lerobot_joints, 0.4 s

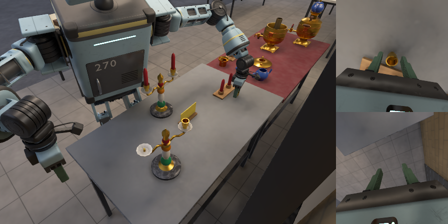R joints 103 55 -74 99 -92 101 -55, 497 -323 1042, 1 -1 -100, 99 14 1, 54. L joints 90 94 -112 89 92 -50 -157, 269 645 789, -1 1 -100, 48 -88 -1, 49. Torso joints 467. Base. Camera 932 -219 1565, -64 37 -68, 50 87 0
{"right_j1.pos": 102.5, "right_j2.pos": 54.8, "right_j3.pos": -74.1, "right_j4.pos": 99.2, "right_j5.pos": -92.5, "right_j6.pos": 101.3, "right_j7.pos": -54.6, "right_grip.pos": 49, "left_j1.pos": 89.8, "left_j2.pos": 94.4, "left_j3.pos": -111.5, "left_j4.pos": 89.1, "left_j5.pos": 91.7, "left_j6.pos": -50.1, "left_j7.pos": -157.2, "left_grip.pos": 45, "t1.pos": 466.7, "forward.pos": 0.0, "left.pos": 0.0, "turn_left.pos": 0.0}

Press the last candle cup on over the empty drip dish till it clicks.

{"right_j1.pos": 102.5, "right_j2.pos": 54.8, "right_j3.pos": -74.1, "right_j4.pos": 99.2, "right_j5.pos": -92.5, "right_j6.pos": 101.3, "right_j7.pos": -54.6, "right_grip.pos": 49, "left_j1.pos": 89.8, "left_j2.pos": 94.3, "left_j3.pos": -111.6, "left_j4.pos": 89.0, "left_j5.pos": 91.8, "left_j6.pos": -50.1, "left_j7.pos": -157.2, "left_grip.pos": 18, "t1.pos": 466.7, "forward.pos": 0.1, "left.pos": 0.0, "turn_left.pos": 0.0}
